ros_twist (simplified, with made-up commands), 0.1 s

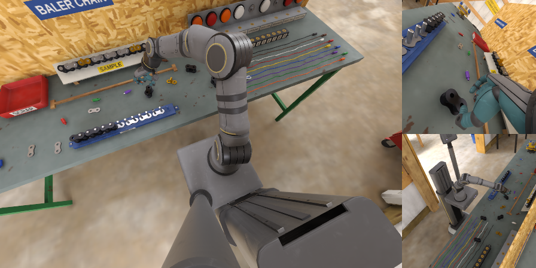R 522 212 49, 0 1 -100, 47 88 1, 19, tips 14 17 91, 14 62 91, 6 36 62. Base. Camera -8 138 578, 34 -14 -93, -37 -93 0

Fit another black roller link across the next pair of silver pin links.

twist: {linear: {x: 0.000, y: 0.000, z: 0.000}, angular: {x: 0.00, y: 0.00, z: 0.00}}
gripper: {position: 0.019}
thumb: {thumb_x: 0.000, thumb_y: 0.000, thumb_z: 0.000}
index: {index_x: 0.000, index_y: 0.000, index_z: 0.000}
middle: {middle_x: 0.000, middle_y: 0.000, middle_z: 0.000}
cmd_vel: {linear: {x: 0.000, y: 0.000}, angular: {z: 0.00}}
